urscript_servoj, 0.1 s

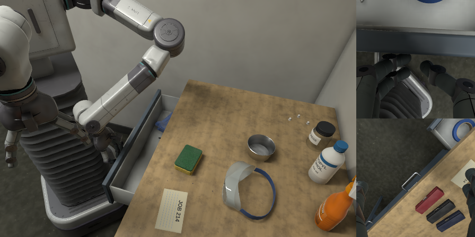R joints 85 7 -66 83 79 -112 -18, 565 29 460, 0 0 -100, 0 100 0, 126, tips 0 -75 146, 12 74 147, -12 74 147. L joints 73 39 -113 110 -135 77 42, 361 182 76, 23 24 -94, 71 -70 0, 12, tips 0 15 145, 12 -14 147, -12 -14 147. Torso joints 341. Camera 979 112 890, -62 34 -71, 46 89 2
servoj([1.4849, 0.1257, -1.1460, 1.4490, 1.3831, -1.9518, -0.3108]) # right
rq_move(0) # right
set_thumb([0.000, -0.075, 0.146]) # right
set_index([0.012, 0.074, 0.147]) # right
set_middle([-0.012, 0.074, 0.147]) # right
servoj([1.2817, 0.6816, -1.9678, 1.9247, -2.3488, 1.3385, 0.7249]) # left
rq_move(231) # left
set_thumb([0.000, 0.015, 0.145]) # left
set_index([0.012, -0.014, 0.147]) # left
set_middle([-0.012, -0.014, 0.147]) # left
set_torso([0.341])

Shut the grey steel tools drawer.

servoj([1.4845, 0.1262, -1.1461, 1.4507, 1.3830, -1.9519, -0.3099]) # right
servoj([1.3020, 0.6674, -2.0041, 1.8926, -2.4661, 1.4157, 0.7536]) # left
set_middle([-0.012, -0.014, 0.146]) # left
